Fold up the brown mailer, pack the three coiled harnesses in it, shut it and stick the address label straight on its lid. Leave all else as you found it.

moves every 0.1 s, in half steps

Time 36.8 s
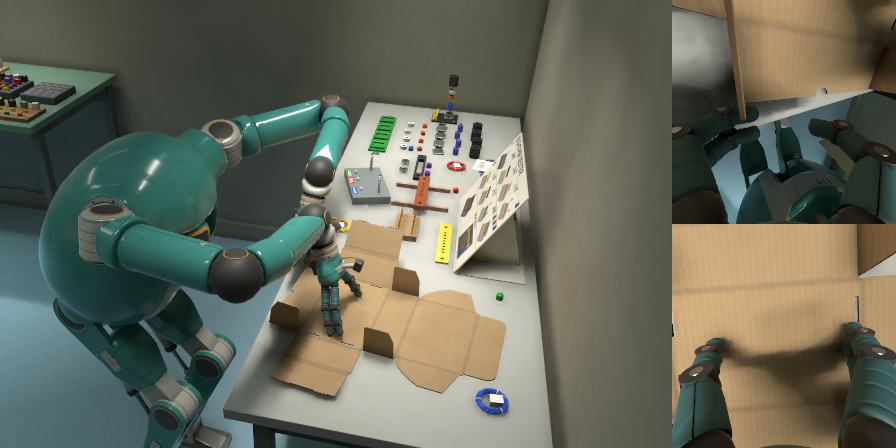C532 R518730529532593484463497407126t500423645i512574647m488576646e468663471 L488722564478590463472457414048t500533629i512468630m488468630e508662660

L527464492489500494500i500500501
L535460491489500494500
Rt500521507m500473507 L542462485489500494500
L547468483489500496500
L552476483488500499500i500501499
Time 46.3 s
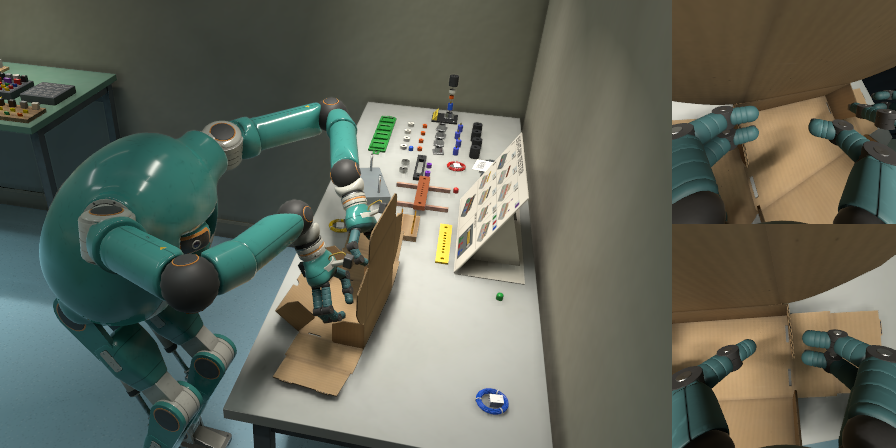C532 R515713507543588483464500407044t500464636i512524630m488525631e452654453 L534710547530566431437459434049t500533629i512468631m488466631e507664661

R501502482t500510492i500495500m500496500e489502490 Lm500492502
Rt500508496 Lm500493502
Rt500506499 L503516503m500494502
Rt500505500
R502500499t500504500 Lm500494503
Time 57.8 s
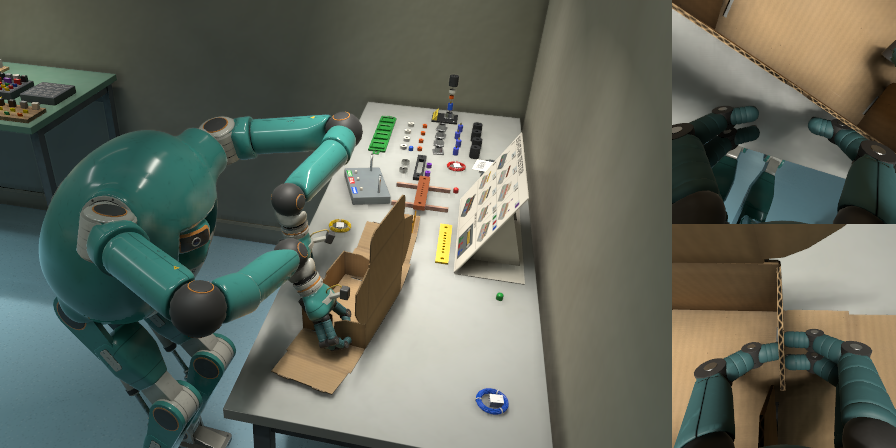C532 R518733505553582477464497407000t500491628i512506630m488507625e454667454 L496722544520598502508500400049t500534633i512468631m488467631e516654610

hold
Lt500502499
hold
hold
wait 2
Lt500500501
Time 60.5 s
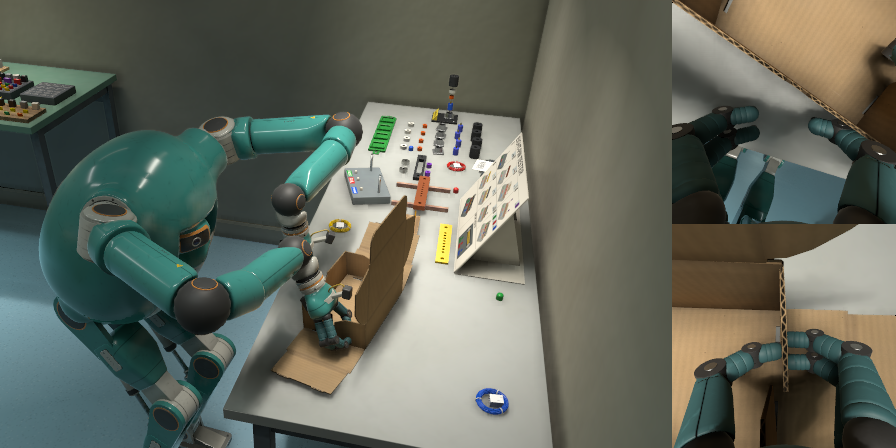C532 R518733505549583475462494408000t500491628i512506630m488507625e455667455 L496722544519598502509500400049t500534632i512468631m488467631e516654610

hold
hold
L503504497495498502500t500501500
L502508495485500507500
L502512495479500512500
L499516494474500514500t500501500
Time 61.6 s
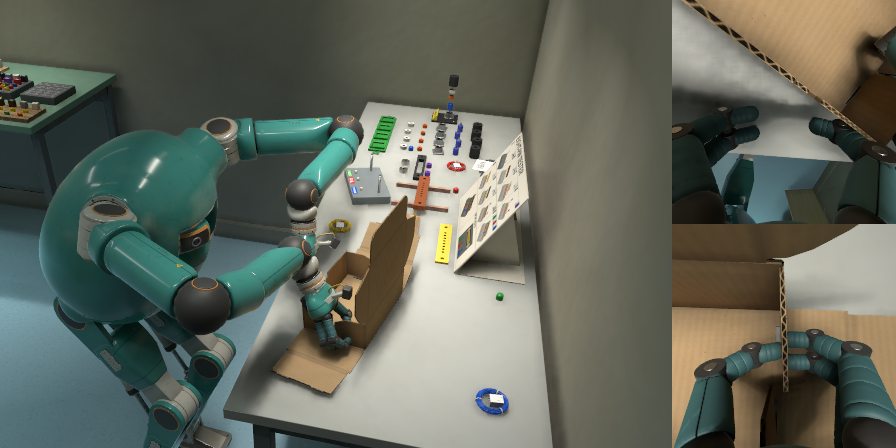C532 R518733505549583475462494408000t500491628i512506630m488507625e455667455 L495726541506596472511472405049t500534632i512468631m488467631e517663627

hold
hold
hold
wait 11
R497530497495504502500
R497532497488508503500
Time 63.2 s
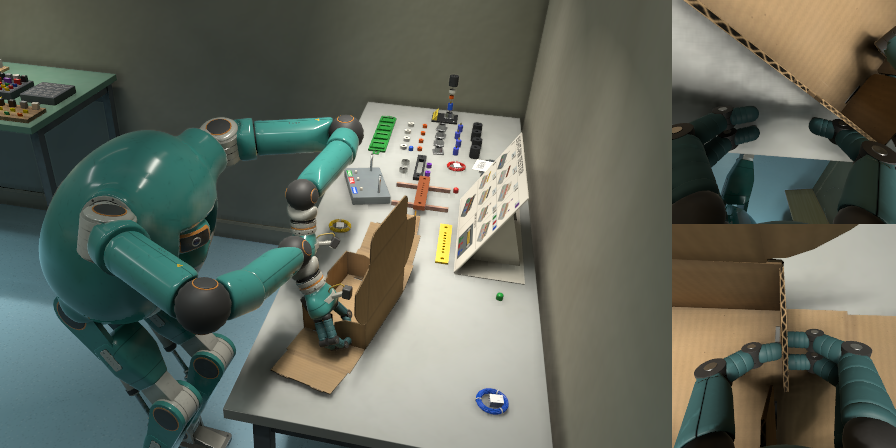C532 R518733505549583473461493408000t500491628i512506630m488507625e456667455 L495726541506596473511472405049t500534632i512468631m488467631e517663627

R496532495486508498500
R494532496486504489500
R496532495491502489500
R496532495 Lt500500501
hold
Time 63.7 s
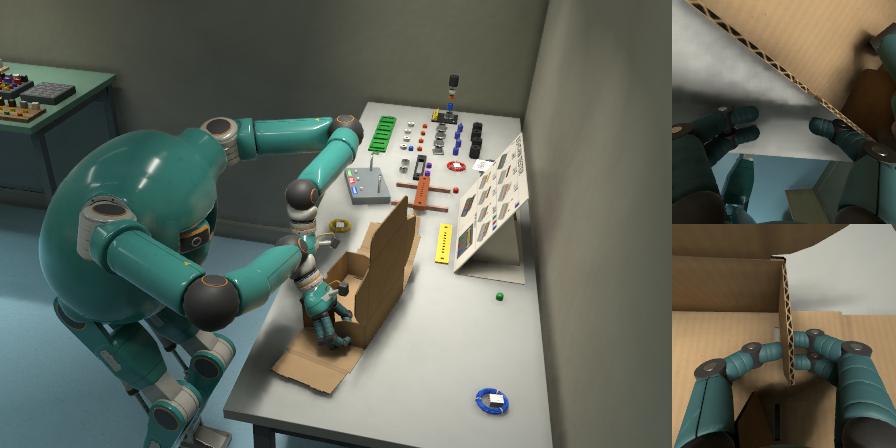C532 R518733505552578466458489410000t500491628i512507631m488507625e459668458 L495726541506596473511472405050t500534632i512468631m488467631e517663627

hold
L499502503
L495500509
L492498512t500499498
L492498510t500499497
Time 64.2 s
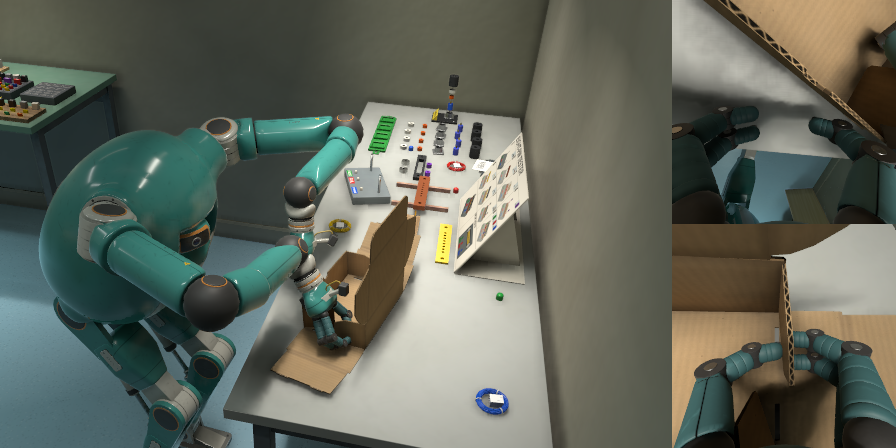C532 R518733505552578466458489410000t500491628i512507631m488507625e458668458 L493725543506596473511472405049t500534632i512468631m488467631e517663628

L494500507t500499497
hold
hold
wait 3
L503500497
hold
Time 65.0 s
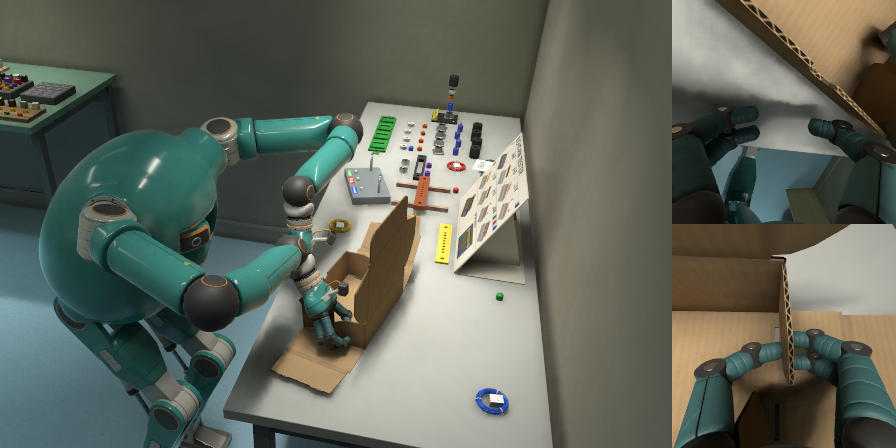C532 R518733505552578466458489410000t500491628i512507631m488507625e458668458 L493725544506596473511472405048t500533630i512468631m488467631e517662629

hold
hold
L500498513t500496500i500505500m500505500e499488516
L501494532500502500500
L518484553500510500500i500505500
L533474568500520500500t500498500i500501500m500501500
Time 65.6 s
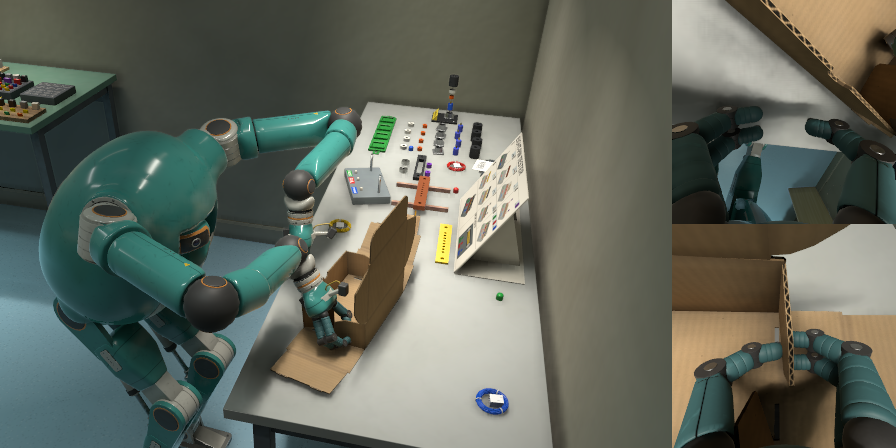C532 R518733505552578466458489410000t500491628i512507631m488507625e458668458 L494723550505596472508472404041t500530630i512472631m488472631e516660637

R496530495 L546468578502528499500t500496499i500502499m500502499
L552466582502532499500t500498500i500502500
L556464580502532499500t500498499i500502499m500503499
L556466580502532499500t500496498i500504499m500505499
L558474584500530500500t500501500i500500501m500500501
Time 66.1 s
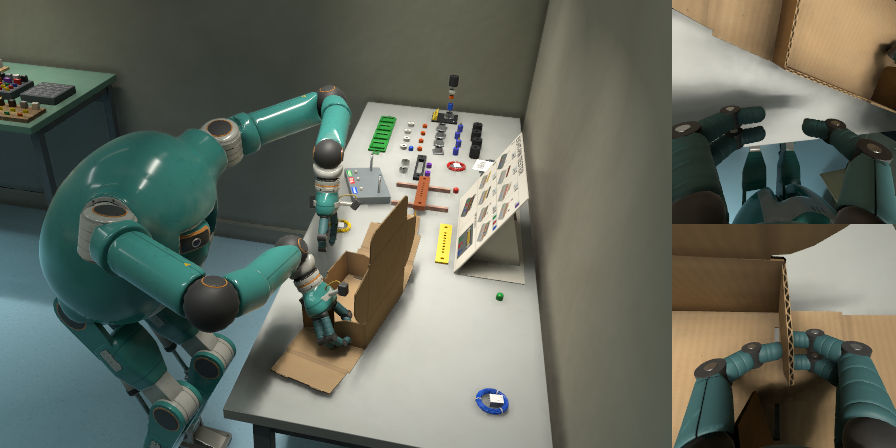C532 R518733505552578466458489410000t500491629i512507631m488507625e458668458 L507713572499596472481472406034t500526629i512475630m488474630e505655663

L557486586499526503500t500501501i500499501m500499501
L556498589497522503500t500502501
L554508590496520506500
L552514591496518506500
L550516587496516506500
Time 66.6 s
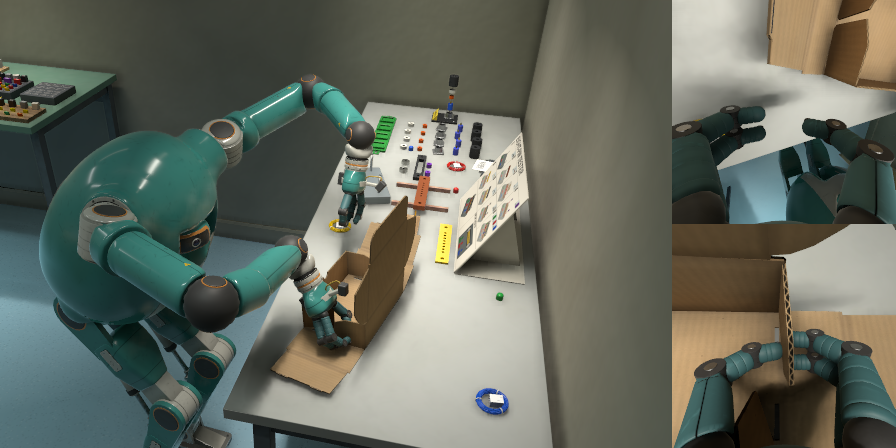C532 R518733505552578466458489410000t500491629i512507631m488507625e458668458 L521713596489595469464468412036t500527629i512474631m488474631e491654680

L545514574495512504500
L535510559497510503500
L520506530
L509504509
L502502499500500500500
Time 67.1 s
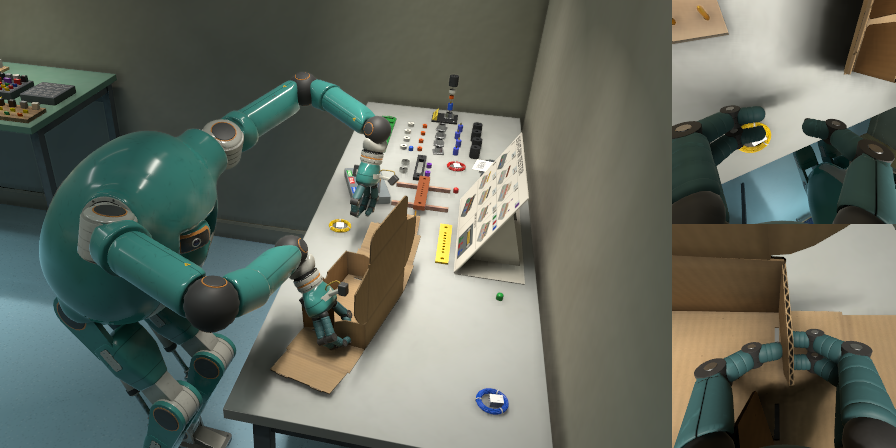C532 R518733505552578466458489410000t500491629i512507631m488507625e458668458 L528715609484593468459464416036t500527629i512474631m488474631e487654683

hold
hold
L524504489
L546510479e535510471
L565514473500502500500e547514459
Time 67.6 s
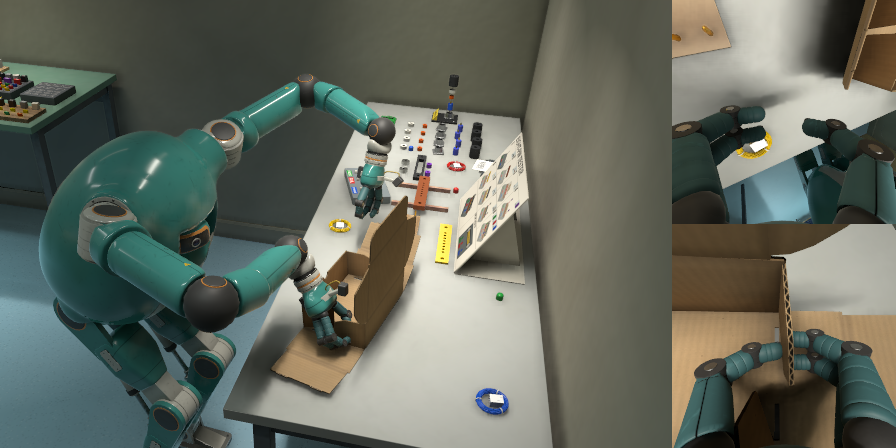C532 R518733505552578466458489410000t500491629i512507631m488507625e458668458 L533716607484593468459464416036t500527629i512474631m488474631e491655680

L575514468e554518449
L581516465
L578516464500502500500
L558512458491502504500
L531506453482500508500
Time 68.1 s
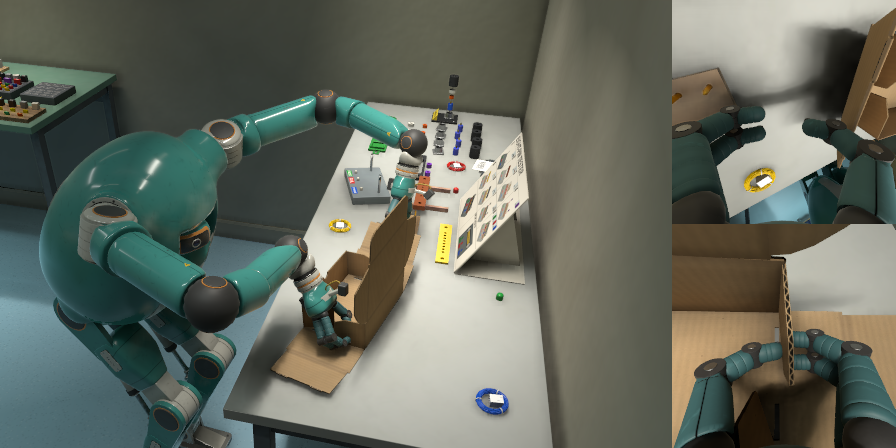C532 R518733505552578466458489410000t500491629i512507631m488507625e458668458 L551719598482592465458461418036t500527629i512474631m488474631e504661666

L504500450475498513500
L485494448472500515500
L476488447475500512500
L473482444482500508500
L473480440
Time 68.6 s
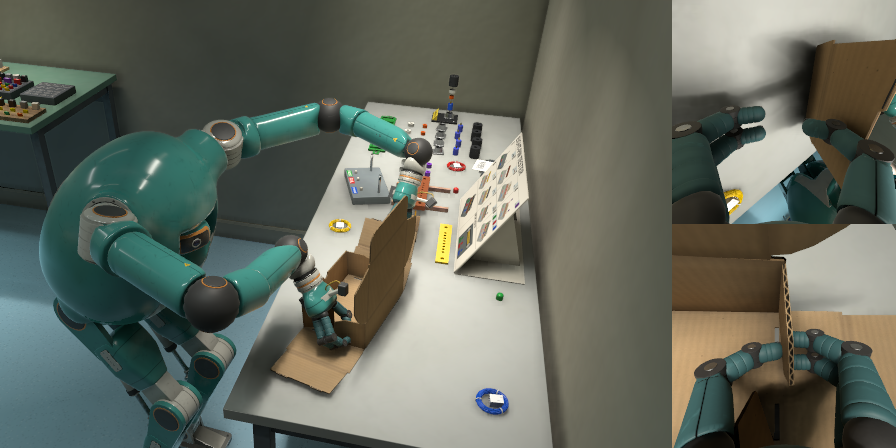C532 R518733505552578466458489410000t500491629i512507631m488507625e458668458 L547716584473580446464440429036t500527629i512474631m488474631e506666663

L472484438496500502500
L472494438
L470506434e511498480
L468508435t500502501e512496477
R500532500 L472506443e513496475
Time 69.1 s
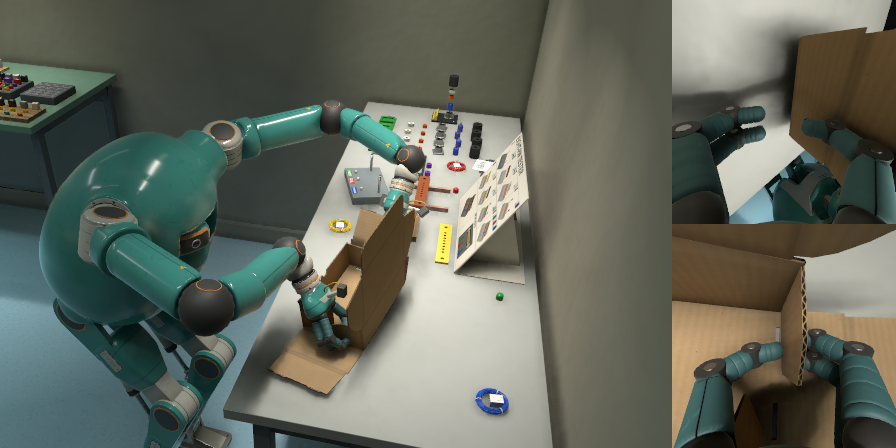C532 R517733504554579469459492409000t500491629i512509632m488507626e456668455 L540714569472578444465437431035t500526629i512474631m488474631e509666659

R501532502489506500500 L477502449503502497500
R501532502 L476506452504502494500
L475512454505502487500
L476522456508502479500t500505502
L478526466514500474500t500509504
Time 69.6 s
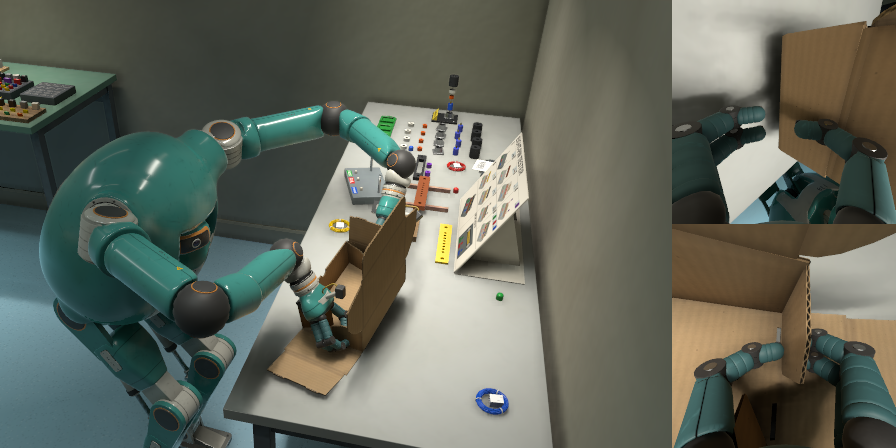C532 R517732504555578470460493408000t500491628i512510632m488507626e455668454 L537714561478578442461438431026t500517625i512474631m488474631e509665658

L478524466524500470500t500514506
L476522467529498467500t500518507
L477526464528498465500t500521508
L478526466528498465500t500524509
L480530465528496465500t500527509
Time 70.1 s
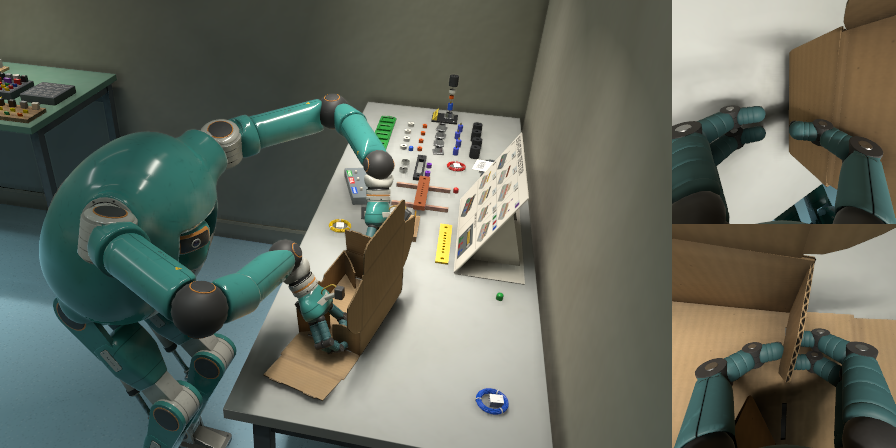C532 R516733502555578469461491408001t500492629i512512633m488507625e454668453 L537718561504589455452462421023t500514624i512474631m488474631e509660657

R503504497500500500500 L503502497500500500500t500530509
L504496498495502509500t500532508
R503506503 Lt500523503
Lt500512501
Lt500507501
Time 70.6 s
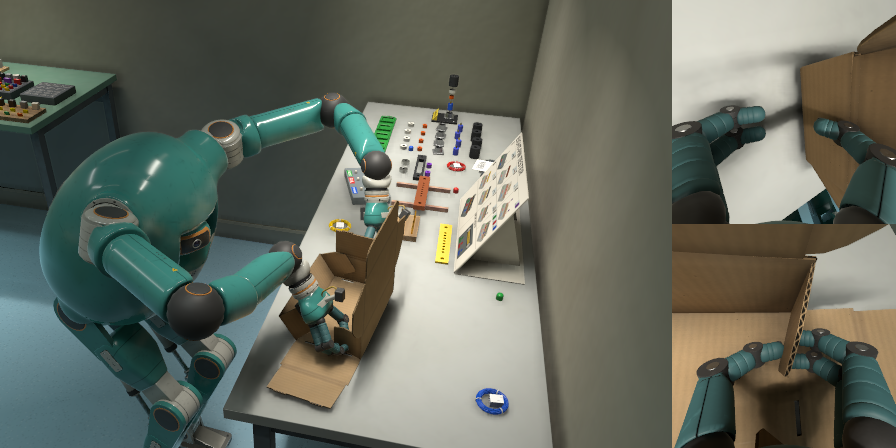C532 R516732500555578470461492408000t500492630i512513634m488507627e453667452 L538718562505589455452462421049t500540631i512474631m488474631e508660658

Lt500503501
Lt500499500
Lt500498500
Lt500497500
Lt500498500
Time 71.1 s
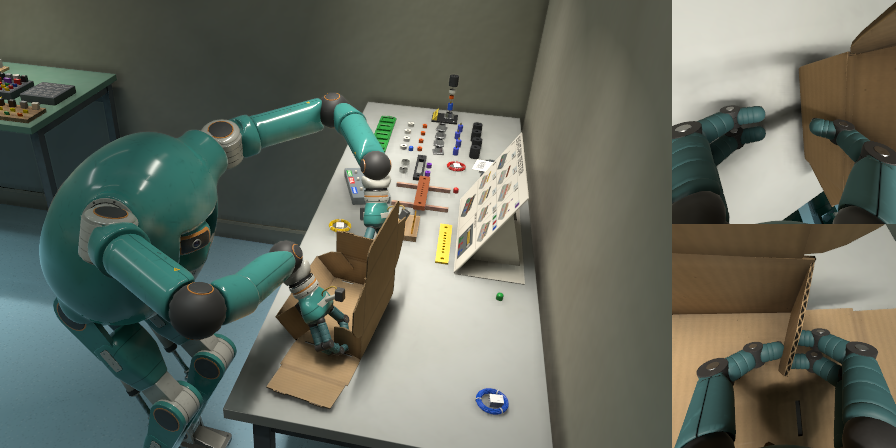C532 R516732500554578469460492409000t500492630i512512634m488507627e453667453 L537718562505589455452463421043t500534631i512474631m488474631e509659658

Lt500498500
Lt500499500
Lt500500501
Lt500500501
hold
